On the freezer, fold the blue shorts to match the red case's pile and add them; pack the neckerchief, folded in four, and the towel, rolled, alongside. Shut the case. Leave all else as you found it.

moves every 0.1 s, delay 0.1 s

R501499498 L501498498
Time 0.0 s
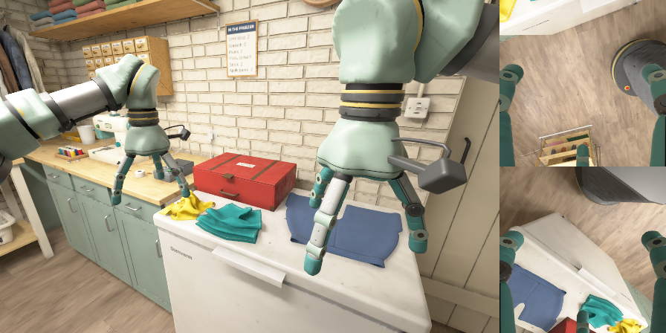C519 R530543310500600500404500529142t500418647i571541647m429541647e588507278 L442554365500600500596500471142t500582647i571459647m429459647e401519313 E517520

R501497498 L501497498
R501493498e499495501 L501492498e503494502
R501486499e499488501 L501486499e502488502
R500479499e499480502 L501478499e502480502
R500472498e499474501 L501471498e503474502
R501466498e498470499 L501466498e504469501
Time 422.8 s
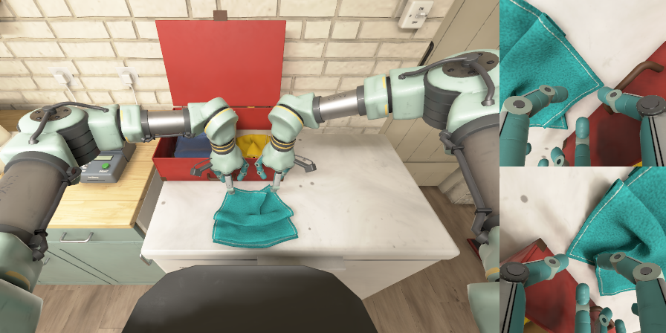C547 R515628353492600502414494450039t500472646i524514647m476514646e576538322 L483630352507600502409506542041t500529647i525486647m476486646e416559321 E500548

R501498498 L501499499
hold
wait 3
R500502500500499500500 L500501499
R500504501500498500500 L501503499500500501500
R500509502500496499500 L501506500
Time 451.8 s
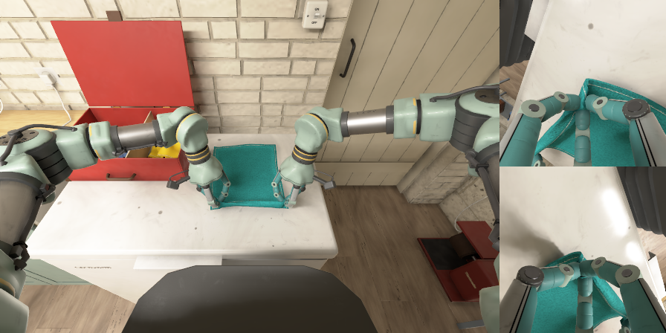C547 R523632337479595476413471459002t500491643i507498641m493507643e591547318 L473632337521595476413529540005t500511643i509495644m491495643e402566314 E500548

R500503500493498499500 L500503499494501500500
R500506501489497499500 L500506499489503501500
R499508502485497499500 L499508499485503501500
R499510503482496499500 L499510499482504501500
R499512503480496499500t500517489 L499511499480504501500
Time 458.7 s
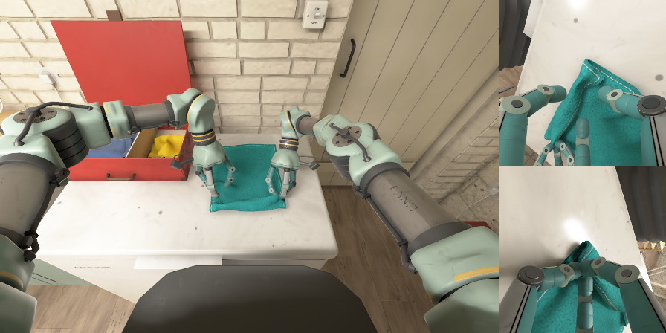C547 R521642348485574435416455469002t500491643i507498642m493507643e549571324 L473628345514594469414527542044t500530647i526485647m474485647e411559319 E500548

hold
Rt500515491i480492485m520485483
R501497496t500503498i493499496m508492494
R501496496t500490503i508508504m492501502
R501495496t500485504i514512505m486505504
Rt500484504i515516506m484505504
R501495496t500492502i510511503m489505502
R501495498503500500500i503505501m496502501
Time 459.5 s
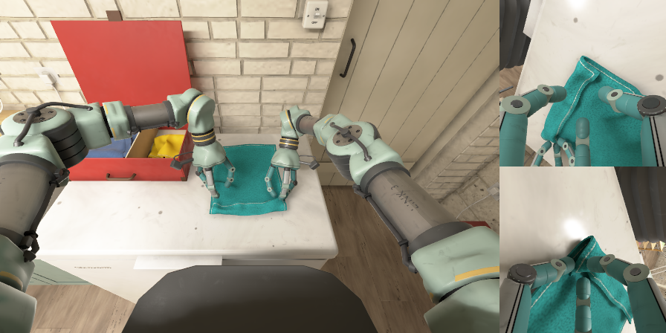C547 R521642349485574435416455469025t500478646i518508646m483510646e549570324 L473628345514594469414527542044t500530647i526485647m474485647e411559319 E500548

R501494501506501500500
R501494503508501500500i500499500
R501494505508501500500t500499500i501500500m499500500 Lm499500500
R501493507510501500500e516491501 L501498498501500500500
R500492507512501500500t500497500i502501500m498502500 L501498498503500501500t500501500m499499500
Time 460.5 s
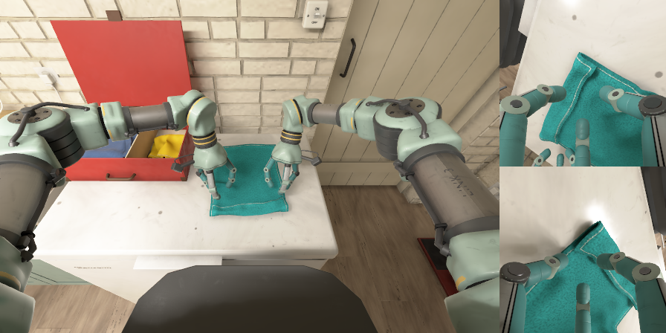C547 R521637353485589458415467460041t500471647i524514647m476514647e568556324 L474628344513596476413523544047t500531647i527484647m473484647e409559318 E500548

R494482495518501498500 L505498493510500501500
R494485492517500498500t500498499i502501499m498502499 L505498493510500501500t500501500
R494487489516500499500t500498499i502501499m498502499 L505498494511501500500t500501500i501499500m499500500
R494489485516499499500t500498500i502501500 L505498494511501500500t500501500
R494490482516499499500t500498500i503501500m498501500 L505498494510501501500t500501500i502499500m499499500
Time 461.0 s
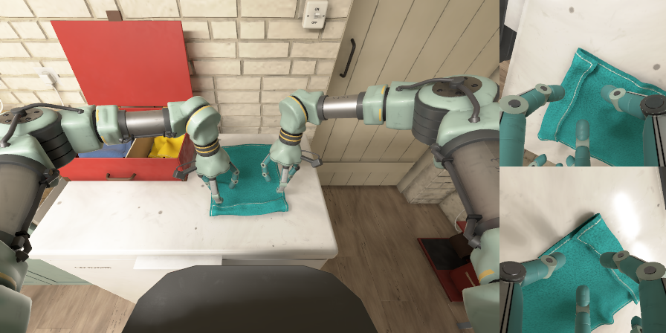C547 R519630352488597481414480454048t500468646i527516646m473516647e578546322 L476627343512599490413515547050t500533647i528484647m471483647e407558318 E500548

R493492479515499499500t500498500i502501500 L505498493510500501500t500501500
R493493479514500499500m498501500 L504498494509500501500t500501500m499499500
R494496481511500499500t500499500 L504499495508500500500t500501500
R495497484509500499500e500491499 L503499496506500500500
R497498490
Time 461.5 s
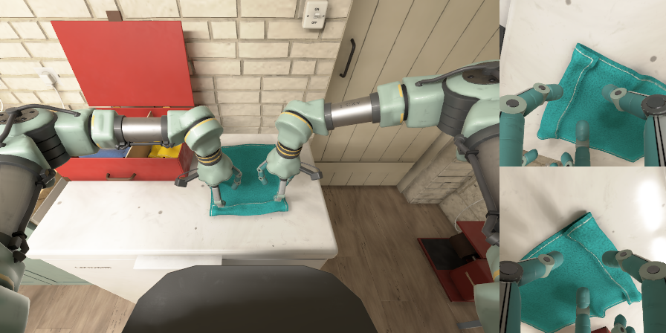C547 R516628346489599502414492450053t500465646i530517646m470518646e583540320 L478627341511599504413507549053t500535647i530483647m470482647e406558317 E500548

R498499494503500500500
hold
R500499498
hold
hold
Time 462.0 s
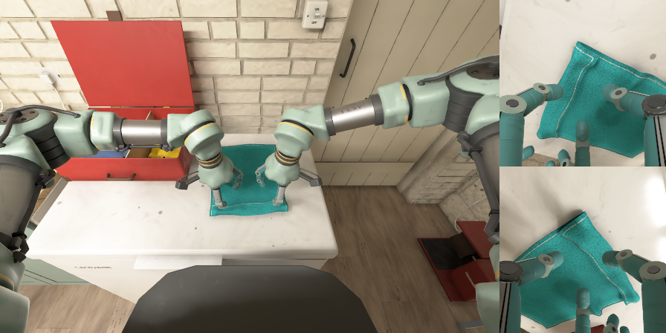C547 R516628343490599507414495450054t500465646i530517646m470518646e583539320 L479627341511599507413506549054t500535647i530483647m470482647e406558317 E500548

hold
hold
R500498500 L500499500
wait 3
R500499499
hold
hold
L500498499
R500498499
Re499503500 Le501501501
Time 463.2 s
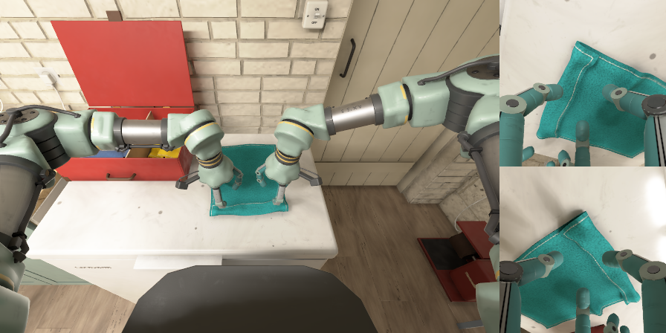C547 R516627344490599507414495450054t500465646i530517646m470518646e583539320 L479627341511599507413506550054t500535647i530483647m470482647e406558317 E500548

hold
Re500505499 Le501504501
Re500506499 Le501505501
Re500507498 Le500507501
R500498499e501508498 Le500508501
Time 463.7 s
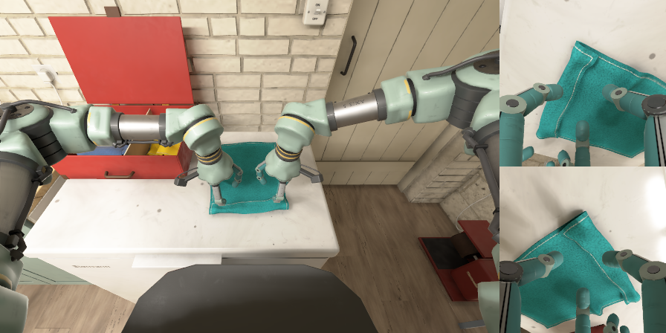C547 R516624344490599507414495450054t500465646i530517646m470518646e583536320 L478624341511599507413506549054t500535647i530483647m470482647e406555317 E500548

Re501508497 L500497499e500508501
Re501509497 Le500508500
Re501510496 Le501509500
Re501511496 Le501510500
Re501511496 Le501510500
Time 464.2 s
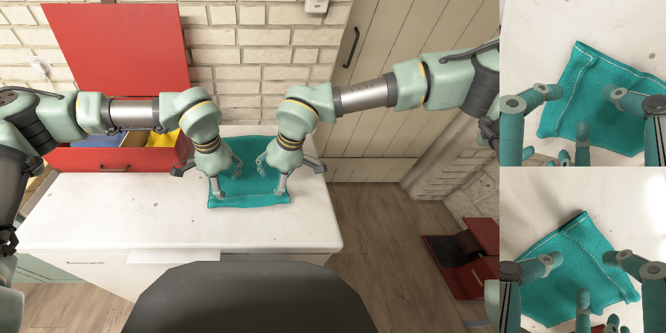C547 R516615344490599507414495450054t500465646i530517646m470518646e584530318 L479615341511599507413506549054t500535647i530483647m470482647e405549317 E500548

Re500511496 Le501509500
Re500511496 Le501509500
Re500511496 Le501509499
Re500511496 Le502510499
Re500511496 Le502510499
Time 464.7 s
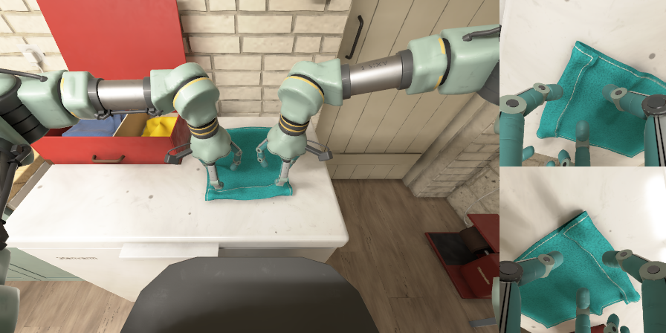C547 R516604344490599507414495450054t500465646i530517646m470518646e584523316 L478604341511599507413506549054t500535647i530483647m470482647e405542317 E500548

Re499512496 Le502510499
Re499512495 Le502510499
Re499513495 Le502510498
Re499513495 Le503511498
Re499513495 Le503510498
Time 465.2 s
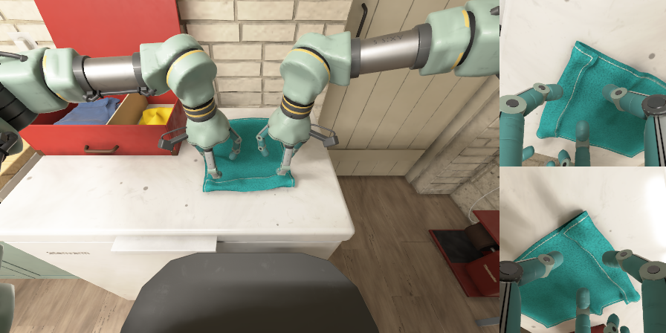C547 R516594344490599507414495450054t500465646i530517646m470518646e585517314 L478594341511599507413506550054t500535647i530483647m470482647e405536316 E500548

R500499499e499513495 L500499499e503510498
Re498513495 Le503510498
Re498514495 Le503511498
Re498513495 Le503510498
Re498511496 Le503509498
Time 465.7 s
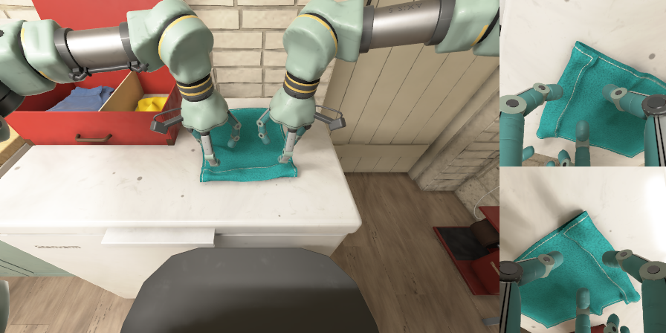C547 R516583344490599507414495450054t500465646i530517646m470518646e585511312 L478583341511599507413506549054t500535647i530483647m470482647e406529315 E500548

Re498509497 Le503507499
hold
R500500499e498506500 L500500498e502504500
R500500499 Le501504500
hold
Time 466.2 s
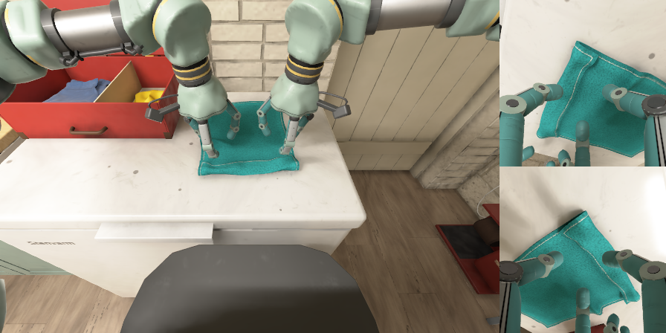C547 R516578344490599507414495450054t500465646i530517646m470518646e585509310 L478578341511599507413506549054t500535647i530483647m470482647e406526314 E500548

hold
hold
R500500495503499500500t500501500m501499500 L501500495503500500500t500499500i499500500
R499501491506499500500t500503499i496498499m504497499 L501501491506499500500i499501500m501501500
R498503485510499500500t500502500i498499500m502498500 L502503485510498501500t500495499i494503498m506504498
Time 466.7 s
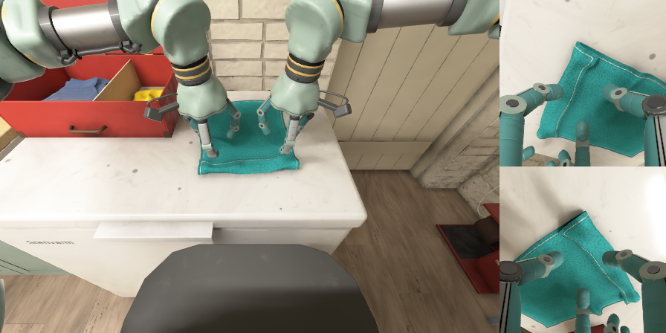C547 R516577344490599508414495449053t500466646i530517646m470518646e585508309 L479577341511599508413505550053t500535647i530482647m470482647e406525314 E500548

R498505481513499500500t500505499i493496498m507496498 L502504482513497501500t500496500i497502500m504502500
R498507479515498500500t500502501i499499501m502499501 L503507480515496502500t500495499i494504498m507504498
R498508480517498500500t500505499i494496498m507497498 L503508481517496502500t500489497i487508496m513508495
R498510482517498500500t500513496i484491494m516491494 L502510483518496502500t500498500i498501500m502502500
R498510485518498500500t500501500i499500500m501499500 L502511486518496501500t500494498i493504498m507504498
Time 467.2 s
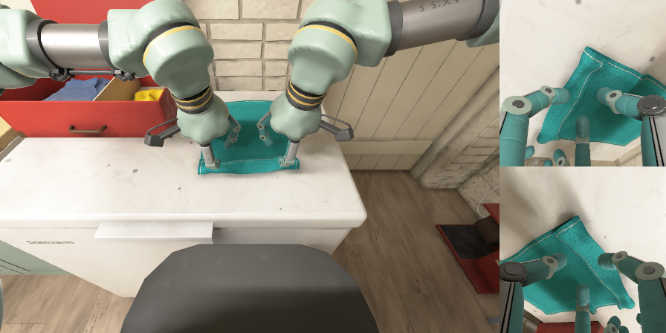C547 R515580337490596528415506447040t500471646i524514645m477514645e587506307 L479580335507596528411494545031t500525645i520489644m481489644e405525314 E500548

R498511489517498500500t500505499i494497499m506496499 L502511489517497500500t500504502i504497503m495497503
R498512493516498500500t500496503i506504504m493504504 L501512493516497501500t500502501m497498501
R499513496513499501500t500500501i500500501m500500501 L501513496513498501500t500502502i504498502m496497502
R500515498511500501500t500497501i505502502m495503502e492505507 L500515499510499501500
R500515501509500501500 L500516501508500500500
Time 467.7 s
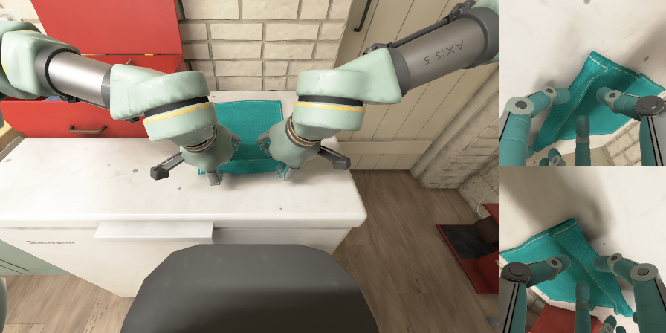C547 R514585335488587548416517448032t500475646i520512646m480511646e586506308 L480585332504587549409483539036t500527647i523487647m478487646e409524315 E500548

R500515502507500500500t500499501i502501501 L500515502507500500500t500499500i498501500m501501500
R499513503506500500500m499501501 L500513502506500500500i499500500m500501500
R500511502504500500500 L500510503505500500500
R500506502503500501500 Li501500500
hold
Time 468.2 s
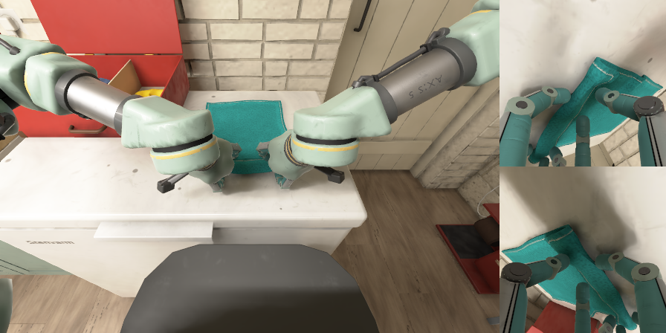C547 R514591336488582556416521450036t500474647i522513646m477513647e582509311 L480591334504582557409479537035t500526647i522487647m478488646e411527317 E500548

hold
Lm500499500
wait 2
Rt500503499i498499499m503498499 L500500500t500497499i497501499m502501499
R500500500t500508497i492495497m509495496 L500501500t500493498i491505497m508505497
R500501501t500502499i498499499m503498499 L500501501t500498499i498501499m501501499
Rt500510497i488493495m512493495 L500501501t500492497i490506496m510506496
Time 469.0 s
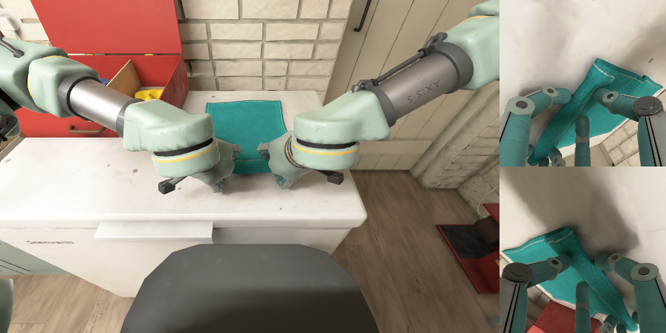C547 R514591337487582556416521450031t500477646i520512646m480512646e583510311 L480591334505582557409479537031t500523646i520489646m480488646e411528317 E500548

R500501501t500517492i479488488m521488488 Lt500499501i500500502m499500502
R500501501t500524488i472484481m528484481 L500501501t500498502i499500502m500500502
R500501501t500519490i478488485 Lt500500502i500500503m499500503
R500501501m520490486 L500501501t500497501i497502501m502501501
Ri479487486m516494490 L500501501t500496500m504502500
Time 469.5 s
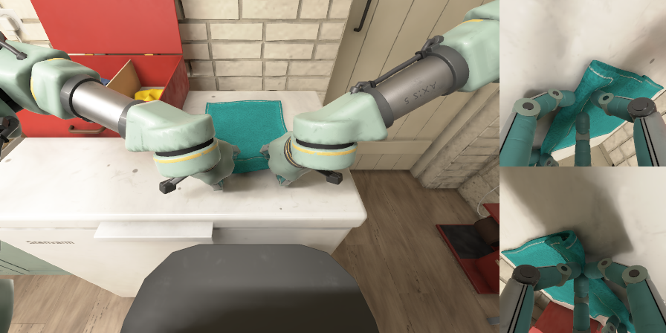C547 R514592337487582556416521450000t500490641i508506641m496500638e583511312 L480592335504582557409479537023t500519647i516491646m483490646e411528318 E500548

R500500501t500515491i479486485 L500501501t500497499i496502498m504502498
R500500501t500516491i478486484m516493489 L500501501t500488494i485508491m515509492
R500501501t500517490i478486483m517493488 Lt500479488i475514482m525515483
Rt500518490 L500500500t500477486i473516478m527516479
Rt500518489i477486482 Lm522511483
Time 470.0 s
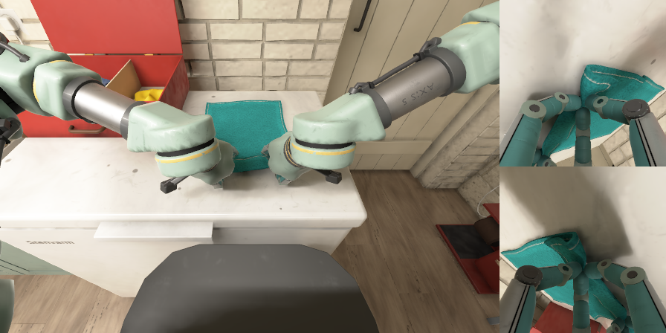C547 R514593338487582556416521450000t500490643i508506642m497500639e583511312 L480593336504582557409479537002t500510644i508494644m494497642e411529318 E500548

Ri477485482m518492487 Lt500482489i475516481m520511484
Rt500518489 Lt500481488i475516479m521511483
Li474516479
Ri476485481m518492486
Rt500519488
Rm519491485
hold
hold
Ri476484480
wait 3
R500497499497500499500 L500497499498500500500
R500494497494500499500 L500494497494500500500
R500489496489500499500 L500490496489500500500
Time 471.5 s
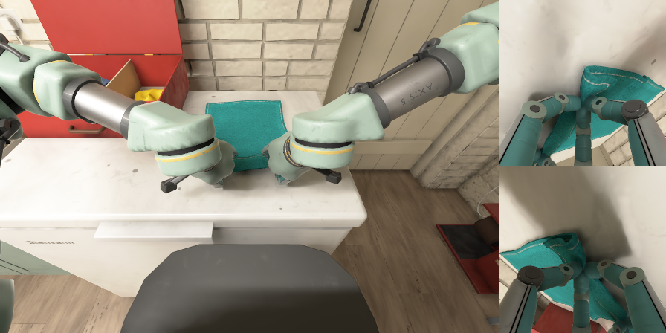C547 R514593338488583555416521450000t500490643i508506643m497500640e583511312 L480593336504582556409479537001t500510644i508494644m494498642e411529318 E500548

R500487494486500499500e508490492 L500487494485500499500
R500485493482499499500 L500486493482500499500
R500486493480499499500 L500486493481501499500
R500487493479499499500 L500487493480501499500
R499488493479499499500 L500489493479501498500
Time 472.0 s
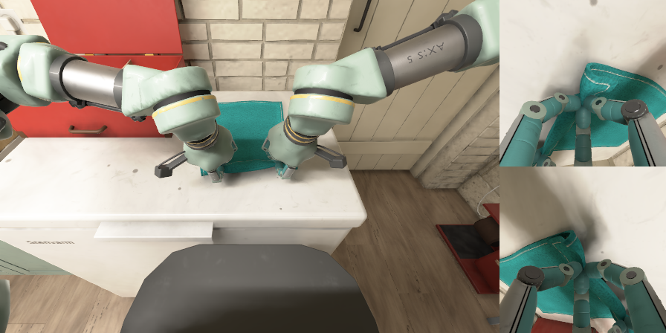C547 R514589336489593535417511446000t500490643i508506643m497500640e585508309 L480589333505593537409489541001t500509644i508494644m494498642e408529316 E500548

R500490492479499498500 L500490493479501498500e496500498
R500491492479499498500 L500491493479501498500t500481488e497501499
R500492493479499498500i475484480 L500492493479501498500
R500494494478499499500 L501493494479501498500i474517478
R500495497478499499500 L501495496479501498500
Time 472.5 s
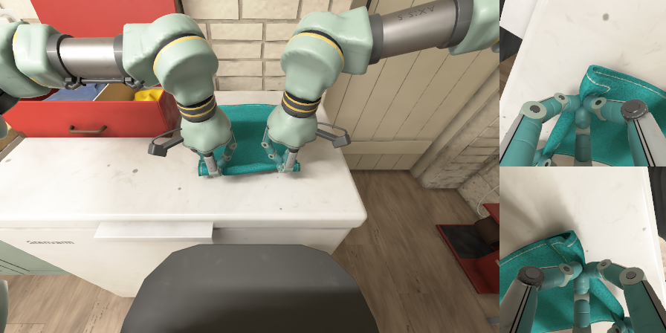C547 R515585332492599506417497444000t500490643i508506644m497500640e585508309 L480585330508599507410504543001t500509643i508493644m495497642e406529315 E500548

R500497499478499499500t500520488 L501496499479501498500
R499498502479499499500 L501498502479501498500
R499499504479499499500 L500499504479501498500
R499500506479499499500m519491485 L500500507479501498500
R500501508479499498500t500499503i504498504m495505507 L499501509479501498500
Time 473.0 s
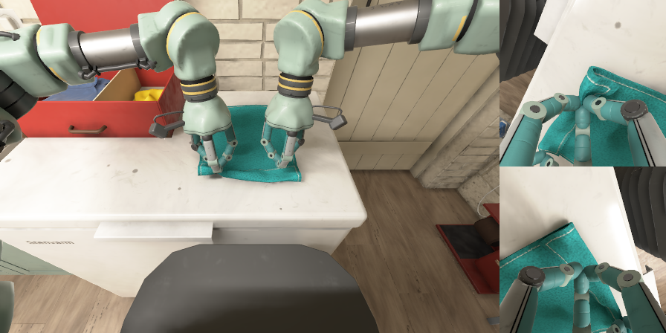C547 R514584332493597475418481446000t500491644i504507643m498500640e580513314 L480584329511597477411520541001t500509643i508493644m495497642e408532317 E500548

R500502510480499498500 L499501510480501499500
R499502511482499499500t500501502i502497503m496504506 L499501511481501499500m521512482
R499502510485499499500t500505500i497496500m500501503 L500502509485501499500
R499501507489500500500t500505500i495497500m503499501 L500501508488500499500
R500500503493500500500t500505500m504498500
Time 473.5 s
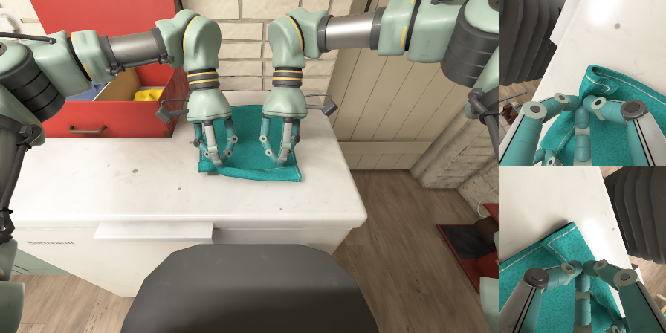C547 R514585336496587451418469452001t500491647i507504647m493504647e570519319 L480585333512587452412532535001t500509643i508493645m495497642e415534320 E500548

Rt500507497i491495495m509495495 L500499501
Rt500506497i493495496m508496496
Ri494496496m506497496
Ri493496496m507496496
hold
R500498498501500500500t500504498i495497497m505497497
R501498497503500500500t500493500i505502499m495503499
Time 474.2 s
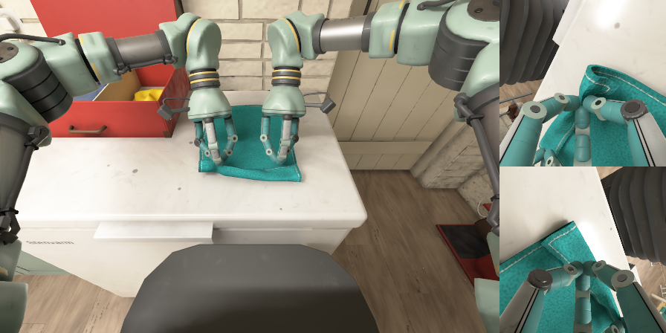C547 R514585336496585447418466453000t500493647i506504648m494503648e567520320 L480585334513585448412534533001t500509643i508493645m495497642e417535321 E500548

R502496496505500500500t500483499i517509499m483510499
R502496495507500500500t500479500i521512499m479512499
R503495495509500500500t500482500
R503495495511501501500
R503495494512501501500t500495499
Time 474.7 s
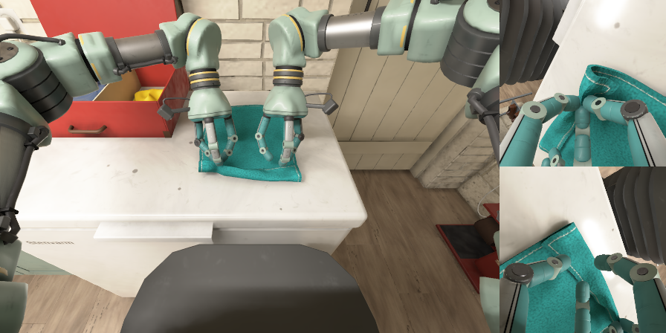C547 R515585335496588453418470451039t500473647i524514647m476513647e570518319 L480585334513585448412534534001t500509643i508493645m495497642e417535321 E500548

R503496494513501501500
R502497493513500500500
R502497494513500500500
R502498494512500500500
R503497495512501501500
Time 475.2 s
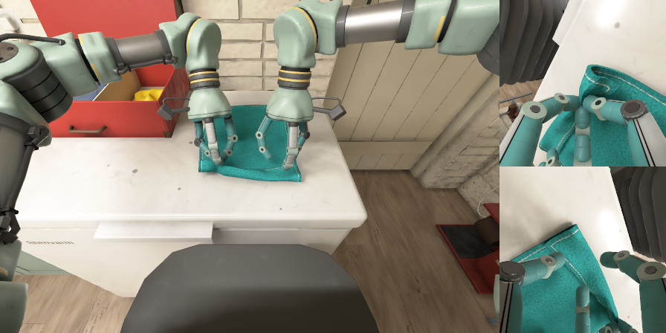C547 R516584334495595469418478447048t500468646i528516647m472516647e577514315 L480585334513585448412534533001t500509643i508493645m495497642e417535321 E500548

R503498494512501501500
R503498494512500501500
R502498494513500500500
R502499495513500500500
R502500495512501500500
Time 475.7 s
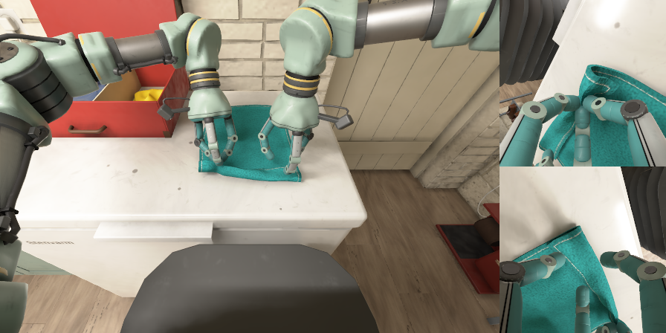C547 R517584333494599486418487444048t500468646i528516647m472516647e583511311 L480585334513585448412534533001t500509643i508493645m495497642e417535321 E500548

R503503495512501500500
R503506495512500500500
R503510495513500500500
R502513496512500500500
R501515497510500500500
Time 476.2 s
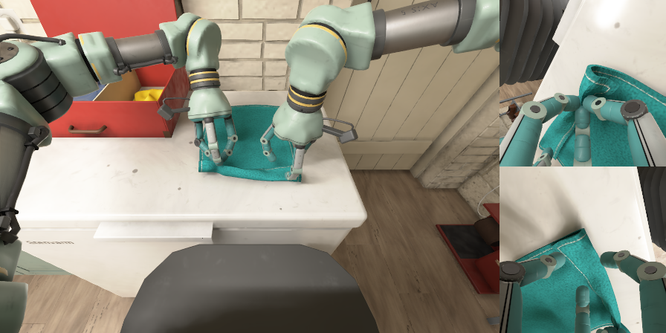C547 R518586332494600504418497443048t500468646i528516647m472516647e587509309 L480585334513585448412534533001t500509643i508493645m495497642e417535321 E500548

R500516498508500500500
R500517498
R499514498503500500500
R500509498
hold
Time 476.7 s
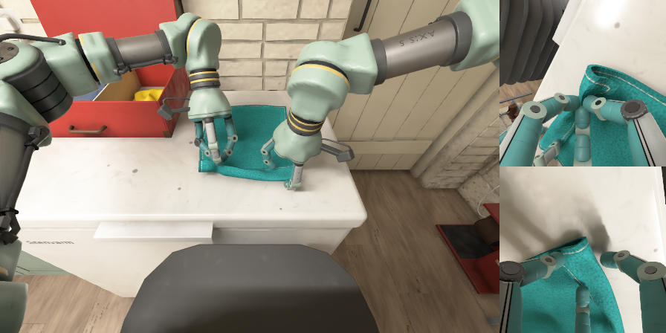C547 R518593331494599515418503444048t500468646i528516647m472516647e587511310 L480585334513585448412534533001t500509643i508493645m495497642e417535321 E500548

hold
hold
Rt500500501
hold
R500500500
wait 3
R500500499501500502500t500503499i497498499m503499499
R500500499501500504500t500509497i490494497m510494497
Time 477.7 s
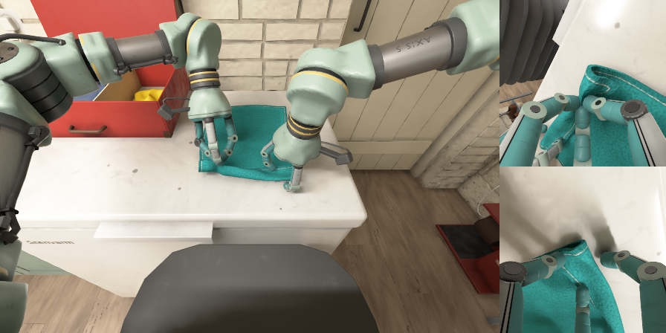C547 R518594332494599515418503444048t500468647i528516646m472516647e587511310 L480585334513585448412534534001t500509643i508493645m495497642e417535321 E500548

R500500499502500504500t500518493i479488491m521488491
R500499499502500503500t500525489i471483484m529483483
R500499499503500501500t500522490i475485484m526485484
R499499499503500500500t500514495i485491492m516491492
R500499499503500500500t500509497i489494495m512495495
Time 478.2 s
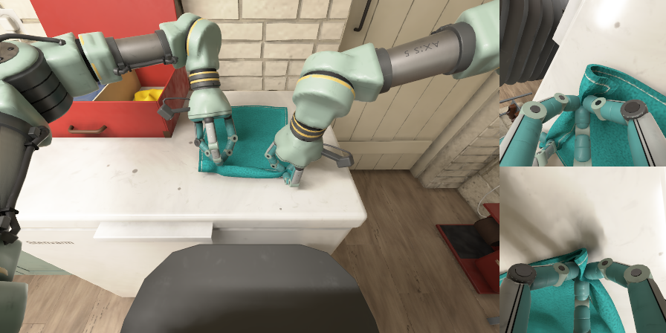C547 R518594332490598518417501444006t500488640i509504638m491504638e589513310 L480585334513585448412534533001t500509643i508493645m495497642e417535321 E500548

R500499499503500500500t500509497i488494494m513494494
Rt500509497i489494495m512494495
R500499499503500500500t500508497i491496496m510496496e498498500
Rt500507498i491496497m509496497e498498500
R499500499503500500500t500509496i490495495m510495495
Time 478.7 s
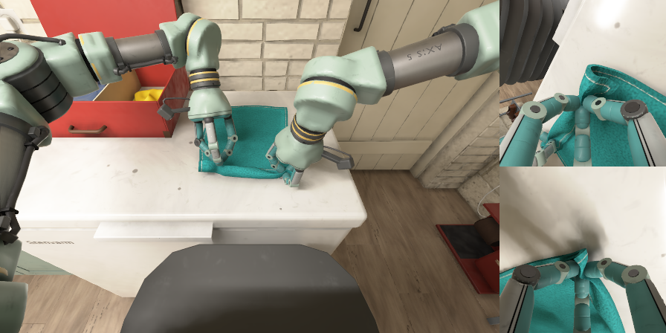C547 R518594332490597521417504444006t500488643i509504641m491504641e589512309 L480585334513585448412534534001t500509643i508493645m495497642e417535321 E500548

R500500499503500500500t500510496i488494494m512494494
R500500499503500501500t500513494i485492491m515492491
R500500499503501501500t500518490i479488485m522488485
Rt500519488i477487483m523488483
R500500500503500500500t500520488i476487482m524487482
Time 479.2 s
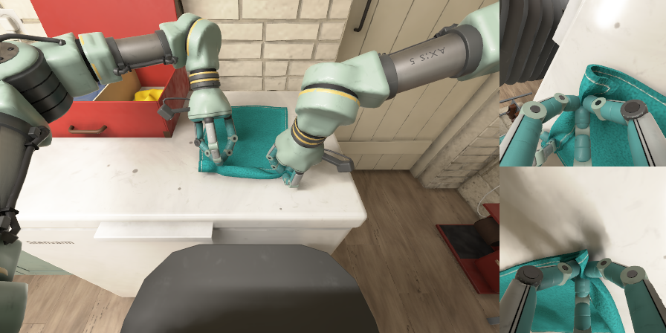C547 R518594332489596525417505444005t500489644i509505643m491504643e589511309 L480585334513585448412534533001t500509643i508493645m495497642e417535321 E500548

hold
R500500500502500500500
Rt500520487
R500500499501500500500
hold
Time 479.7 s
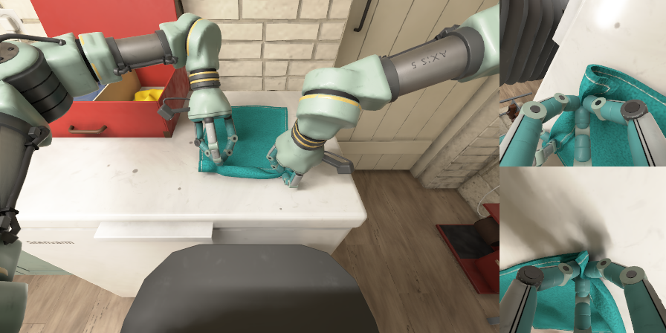C547 R518594332489595528417507445004t500489644i509505643m491505643e589511309 L480585334513585448412534533001t500509643i508493645m495497642e417535321 E500548

hold
hold
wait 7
R500498500497500500500 L500499499499500500500
R500497500493500499500
R500494501488500499500 L500499499498500500500
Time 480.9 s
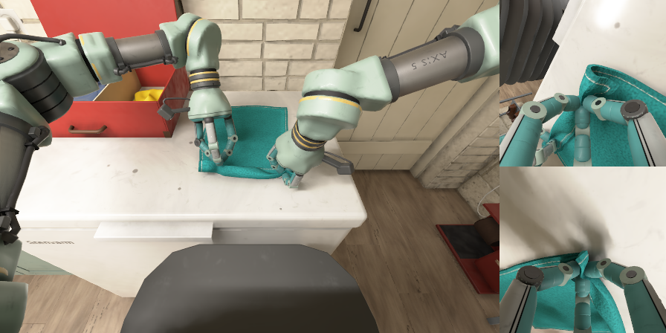C547 R518594332489595528417507444004t500489644i509505643m491505643e589511309 L480585334513585448412534533001t500509643i508493645m495497642e417535321 E500548

R499493501485499499500m524486481 L500499499498500500500
R499491501482499499500 L500499499497500500500
R499491501480499499500
R499491502478499499500 L500500499497501500500
R499492502478499499500i476486481 L500500499497501499500
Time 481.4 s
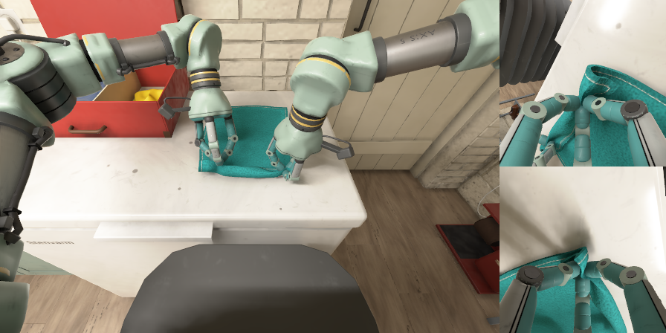C547 R518592332491599507418497443004t500489644i509505643m491505643e588512310 L480585334513583445412535532001t500509643i508493645m495497642e418535321 E500548

R499493502478499499500 L500500499496500499500
R499493502478499499500 L500500499496500500500
R500494503478499499500 L500499499495500500500
R500495504478499500500 L500499500494500500500
R500496506478499501500 L500500500494500499500
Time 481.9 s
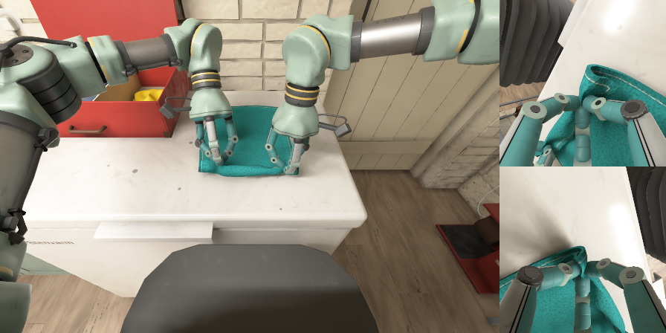C547 R518589333493597476418480446004t500489644i509505643m491505643e583516314 L480586334513580441412537531001t500509643i508493645m495497642e420536322 E500548

R500497506478499501500 L500500501494500499500
R500497508478499501500 L500501501494501499500
R500498508478499501500 L500501502493501499500
R499498509479499501500 L500501502493501500500
R500499509481500501500 L499501503493500500500
